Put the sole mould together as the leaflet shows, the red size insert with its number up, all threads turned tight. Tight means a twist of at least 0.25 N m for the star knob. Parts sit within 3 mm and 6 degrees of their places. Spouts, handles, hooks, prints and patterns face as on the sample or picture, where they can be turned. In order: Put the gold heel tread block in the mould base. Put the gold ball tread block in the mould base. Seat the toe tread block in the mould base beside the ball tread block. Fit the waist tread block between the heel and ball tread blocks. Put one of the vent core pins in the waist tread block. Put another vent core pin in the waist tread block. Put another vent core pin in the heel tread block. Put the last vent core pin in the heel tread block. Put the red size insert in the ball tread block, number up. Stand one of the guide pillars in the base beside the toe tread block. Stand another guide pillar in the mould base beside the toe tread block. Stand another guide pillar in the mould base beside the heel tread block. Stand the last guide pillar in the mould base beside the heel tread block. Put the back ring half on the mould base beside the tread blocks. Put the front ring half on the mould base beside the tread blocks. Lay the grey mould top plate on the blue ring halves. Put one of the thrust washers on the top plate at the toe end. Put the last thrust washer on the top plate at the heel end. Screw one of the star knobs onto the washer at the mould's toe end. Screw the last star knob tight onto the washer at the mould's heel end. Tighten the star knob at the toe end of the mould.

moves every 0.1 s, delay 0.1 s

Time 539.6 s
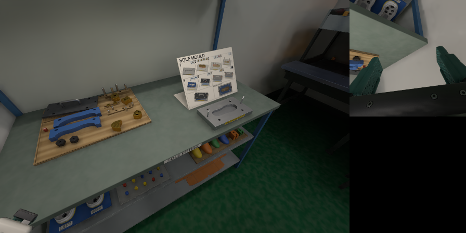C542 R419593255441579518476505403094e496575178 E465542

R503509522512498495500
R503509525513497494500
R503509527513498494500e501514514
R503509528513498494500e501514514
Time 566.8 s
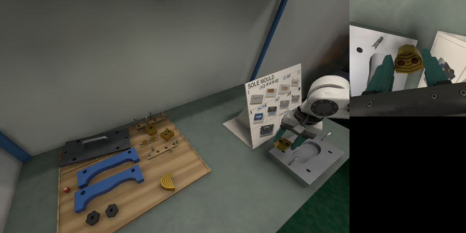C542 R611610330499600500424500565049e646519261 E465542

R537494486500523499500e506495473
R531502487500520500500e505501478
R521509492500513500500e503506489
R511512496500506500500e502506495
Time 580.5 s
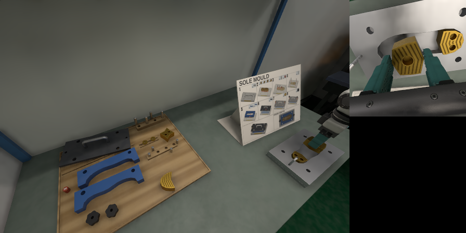C542 R647616335500600500412500452053e649525255 E465542

R499507500
R499505500
R500507500
R500510500
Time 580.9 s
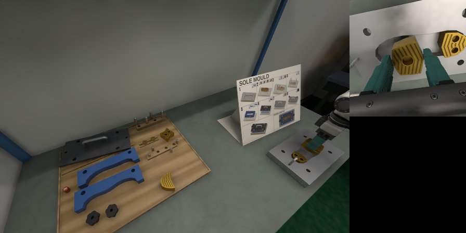C542 R647619335500600500412500452053e649528255 E465542

R500511500
R499510499
R499511499
R499508500
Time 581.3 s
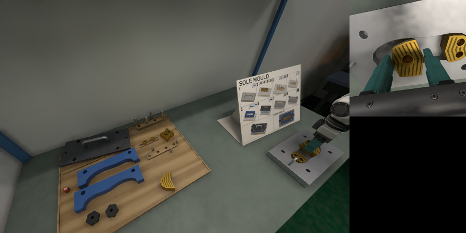C542 R647624335500600500412500452053e649531256 E465542

R499508500
hold
hold
R499500500
R499491500e500490499
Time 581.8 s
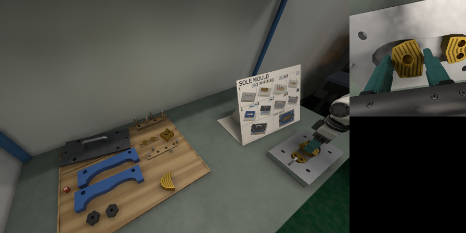C542 R647624335499600499413499452053e649531256 E465542

R499477500500504499500e500484499
R500468500499509500500e499478499
R500474499498517500500
R500484499498523499500
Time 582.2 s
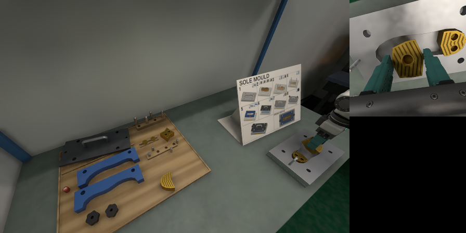C542 R647616335500600499409500458053e649525256 E465542

R500492499497526499500
R500494499497527499500
R501495499497527499500e498495507
R500496499497527500500e498495506
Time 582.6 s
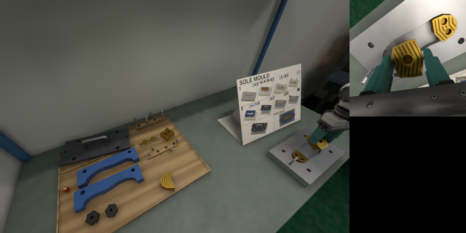C542 R647612335501600495400500493053e648522257 E465542

R500498499497527501500e498497506
R499499499497527501500
R499498499497527501500
R499498499497527501500
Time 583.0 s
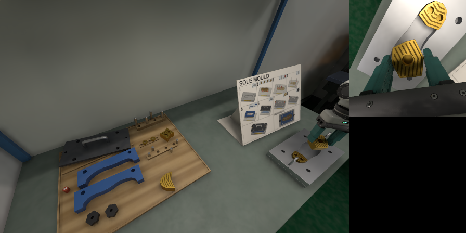C542 R647612334497599490406500533053e647522260 E465542

R499498499497527501500e499498501
R499498499498527502500
R499498500498527502500
R500499500498527502500e500499500
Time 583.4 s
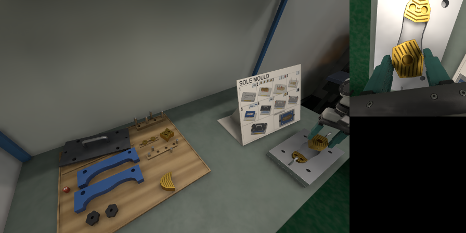C542 R646612334490599489427501568053e647522260 E465542

R499499500498527502500
R499499500498527503500
R499499500499527503500e502500495
R500499500499527503500
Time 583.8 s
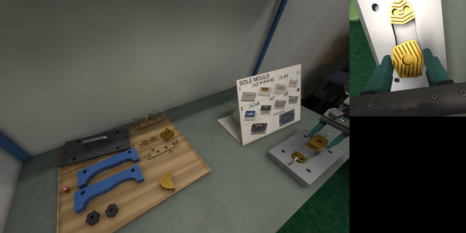C542 R646612334483598491460501592053e647522260 E465542

R499498500499526503500e502498493
R499499501500526503500
R499499501500527503500e502496491
R500499500500527503500
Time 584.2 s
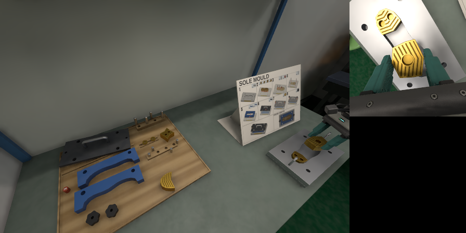C542 R645613334476597498499501600053e648523257 E465542

R500499501501527503500
R500499501501527504500e502494489
R501500501501527503500
R501500501502527503500
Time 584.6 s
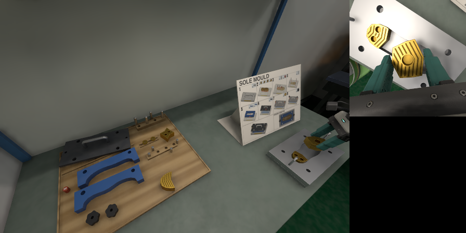C542 R645613335473596510539502592053e649521252 E465542

R502500500502527503500
R502499500502527503500e500488491
R501500500502526502500
R502501500502523501500
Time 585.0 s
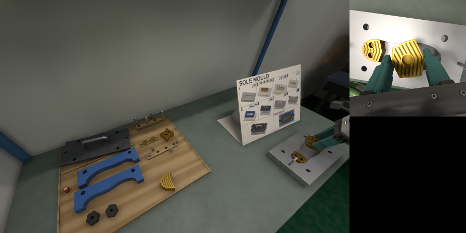C542 R646614335476594523572502569053e649517247 E465542

R502502499502518501500
R502502499502513501500
R501500499501507501500
hold
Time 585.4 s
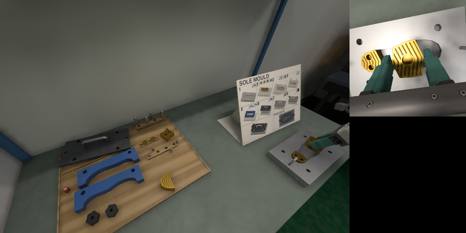C542 R647616335482593532588501547053e649512246 E465542

hold
hold
R501503499
R501508499
R500509500
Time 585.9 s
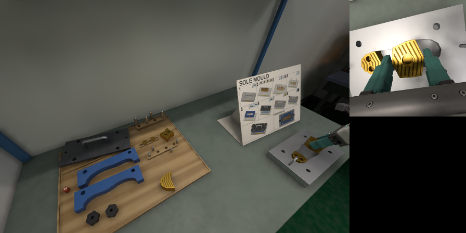C542 R647616335482593532589502545053e649513246 E465542

R500506500
R500507500
R500510499e500504505
R500511499
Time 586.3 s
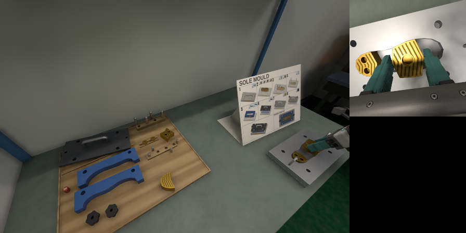C542 R647621335482593532589502545053e649516248 E465542

R501510499
R501508499
R500506499
hold
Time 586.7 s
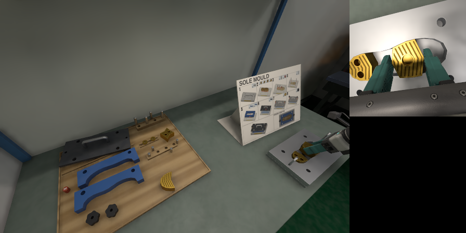C542 R647626335482593532589502545053e649518248 E465542

hold
R500502499499500500510
hold
hold
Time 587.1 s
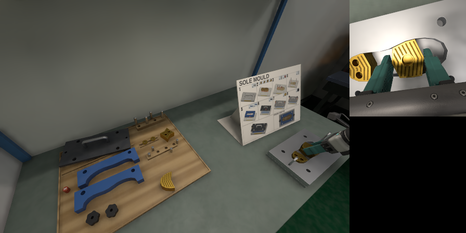C542 R647626335482593533589501545053e650519248 E465542

hold
hold
hold
R499495500500500500506
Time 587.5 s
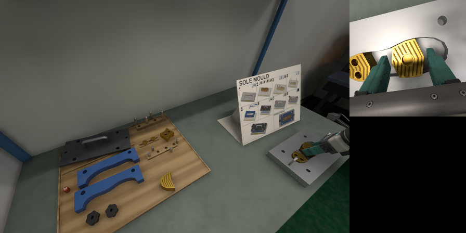C542 R647627335482593532589502545063e649519249 E465542

R499487500
R496477499499497500500
R488468496499490500500
R477466494499480499500
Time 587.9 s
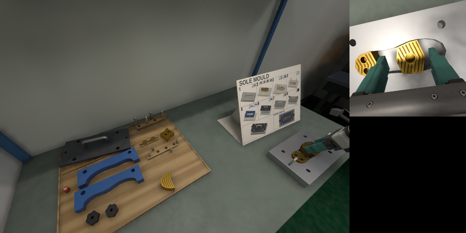C542 R646620335481593531587502548069e649516247 E465542

R465472491498470498500
R457481489497464498500e497491504
R455488488498462498500e497494509
R455493488498461498500
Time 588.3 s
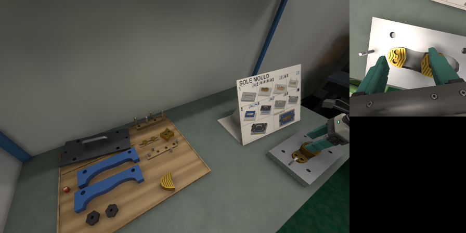C542 R630609331473595518557501582069e648510246 E465542

R455496488498461497500
R454498488499461497500
R454500487500461497500e494497522
R455501488500461497500
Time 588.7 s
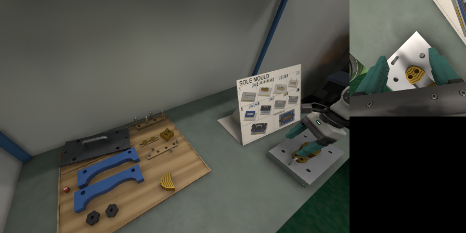C542 R611607325472596499503501600069e647509252 E465542

R455501488500461497500
R454502489501461497500
R454504489502461498500e488500532
R453505489502462498500
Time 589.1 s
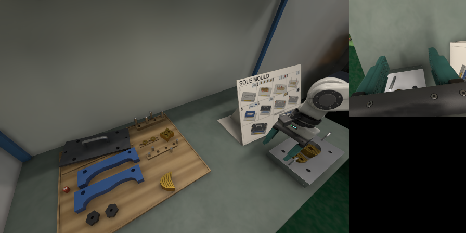C542 R591608320481597487447501585069e643509263 E465542

R453505489502462498500
R452506489503462498500
R452506489503461499500
R452506490503461500500e474506540
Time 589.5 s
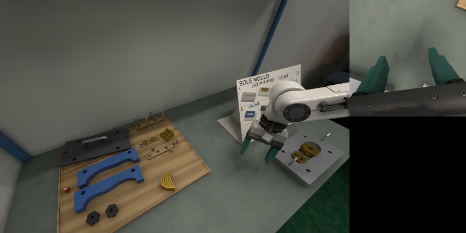C542 R568611315495598483406501534069e634512283 E465542

R453506491503462500500e469506541
R452506491503462500500e466508541
R452506491503462501500e462510539
R452506491503461501500
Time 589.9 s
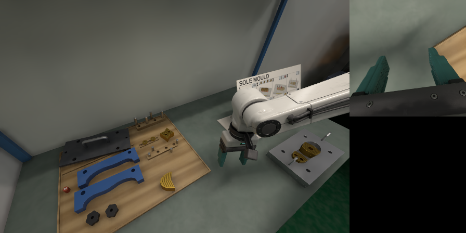C542 R550614311503599486401501485069e623514297 E465542

R453505491503461502500
R453504491503462502500
R453504492503462502500e453507528
R453504492502461503500e453505524
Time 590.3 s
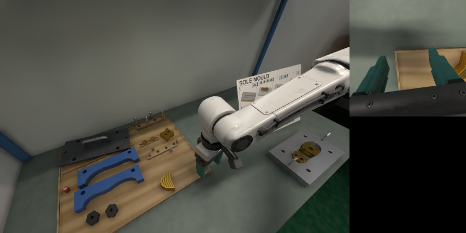C542 R530616308507600494426501433069e605518311 E465542

R453503491501461504500e454506519
R453503491501462504500e454505516
R453503492501462504500
R458502492501464503500
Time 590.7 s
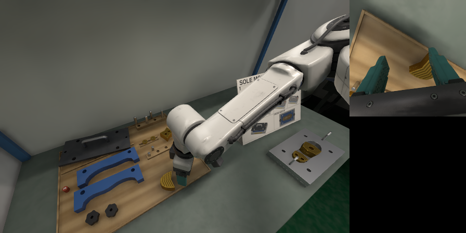C542 R509617304504600499475500403069e585520320 E465542

R464502493500470503500
R473501494500478502500
R483500496500486501500
R492500498500492501500
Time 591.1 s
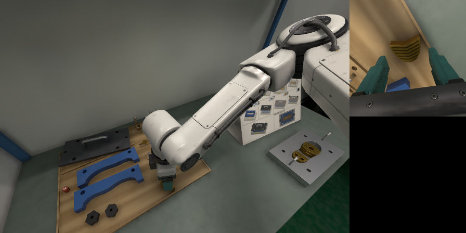C542 R495618301501600500516500401069e570522324 E465542

R497500500
hold
hold
hold
R500507500e498502501
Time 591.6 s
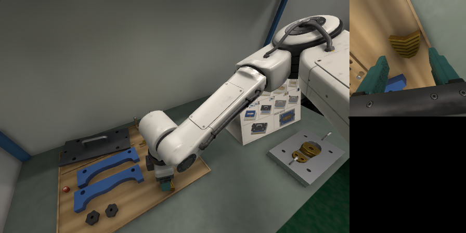C542 R494618301500600500520500402069e568522324 E465542

R500514500
R500516501
R500515500
R500513500
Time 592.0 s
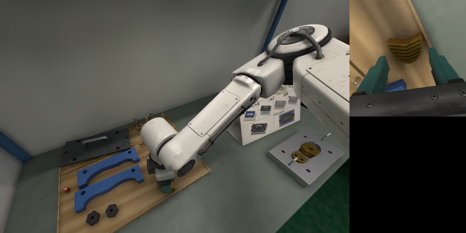C542 R494624301500600500520500402069e567526324 E465542

R500511500500500500460
R500506500500500500460
R500502500500500500460
hold
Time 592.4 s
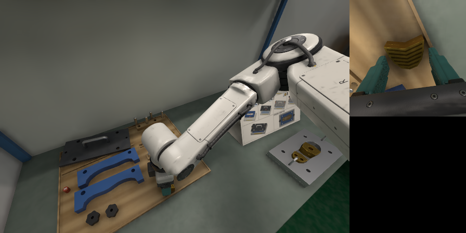C542 R494628301500600500520500402069e566530325 E465542

hold
R500499500500500500460
R500499500500500500490
R500499500500500500490
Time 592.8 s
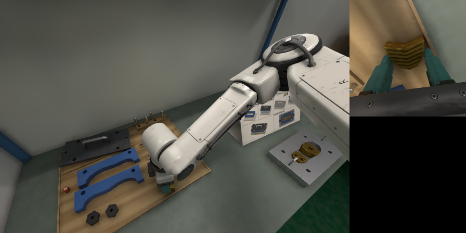C542 R494628301500600500520500402054e566530325 E465542

R500498500500500500490
R501491500
R503483501500502500500
R513477506500507500500
R524476511500513500500e529478494
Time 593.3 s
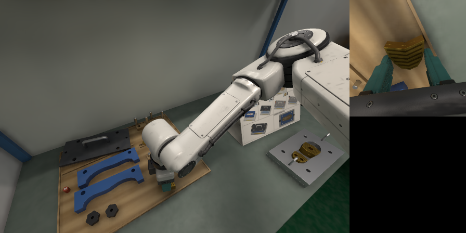C542 R495624302500600500518500402054e568528324 E465542

R537479517500520500500e542478490
R544483521500525500500e550481486
R548487523500527500500e552486482
R549490522500527500500e551488478
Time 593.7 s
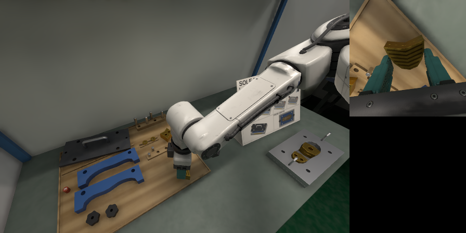C542 R511616310500600500486500401054e585520320 E465542

R550491520500527499500e548488476
R551490519500527499500e545487473
R552491517500527500500e543487470
R553492515500526500500e542487467
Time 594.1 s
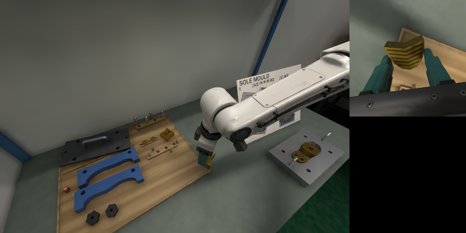C542 R536612319500600500444500417054e611513307 E465542

R553491513500525500500e537488466
R553491511500525499500e532487466
R553491510500525499500e531487464
R553492509500525500500e527489464
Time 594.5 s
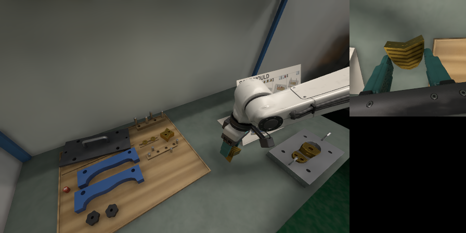C542 R556609324500600500420500440054e623509295 E465542

R554492508500525500500e528498462
R554492506500525500500e529507460
R554493506500525500500e524504462
R554494506500524499500e517497467
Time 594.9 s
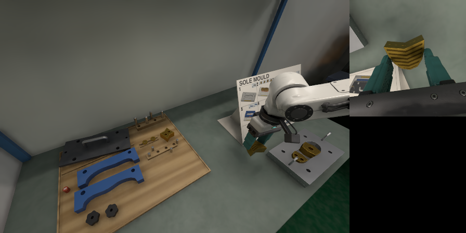C542 R579606327499600500403499474054e636508279 E465542

R554495507500525499500e512495472
R555496507500525500500e510495474
R555498508500525500500e508499479
R554500509500525499500e507502483
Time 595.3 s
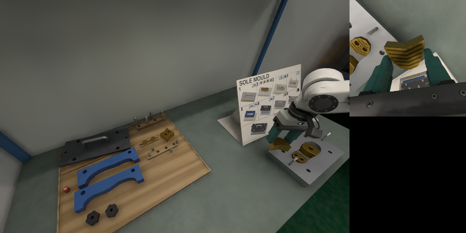C542 R603605330499600500401500511054e642507266 E465542

R553502509500526499500e506505487
R553504509500526500500e505507491
R553507510500526500500e504509495
R553509510500526500500e503512499
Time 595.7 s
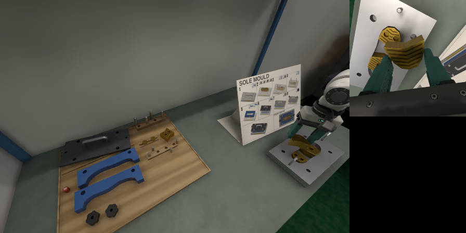C542 R626607334500600500412500548054e645510260 E465542

R552510510500526500500e502513503
R551511511500525499500
R545511510500523499500
R538510509500519500500
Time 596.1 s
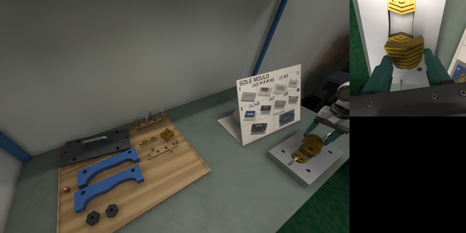C542 R648613339500600500437500578054e646516261 E465542

R526506506500513500500
R515503504500508499500
R506500502
R501499501500501500500
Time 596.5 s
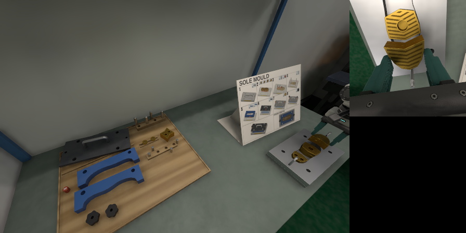C542 R658616341500600500452500588054e646522263 E465542

hold
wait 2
R500503499
R499507499
R499508500
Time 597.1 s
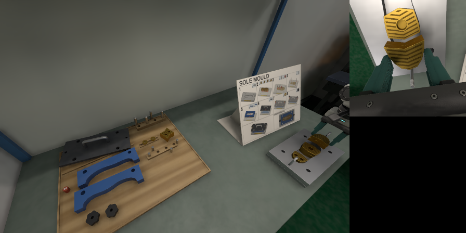C542 R658617341500600500452500588054e646523264 E465542

R500506500e499501502
R500508500e499502501
R500510500e500507502
R499515499e500509502
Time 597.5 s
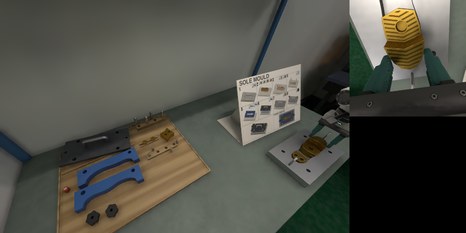C542 R658620341500600500452500588054e646524265 E465542

R498519499e500511501
R497519498e500511501
R495515497e500508500
R497512498500500500490e500505499
